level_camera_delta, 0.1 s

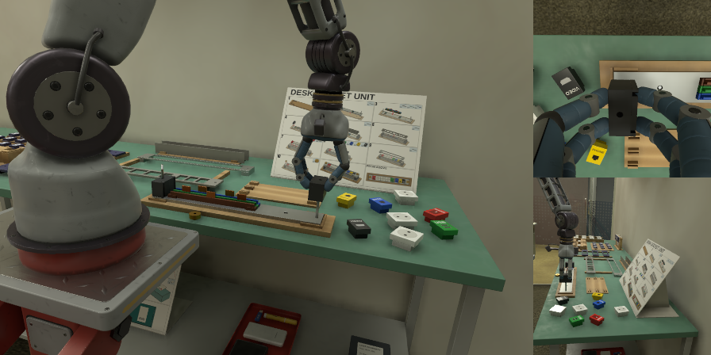R 119 219 687, -1 100 -1, -96 -1 26, 24, tips 18 -19 146, 18 21 146, -18 20 146, -18 -20 146. Base. Camera 322, 1 30 95, 100 -4 0

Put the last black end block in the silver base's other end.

R500519500500500499485t500516493i500477491m500477491r500521492
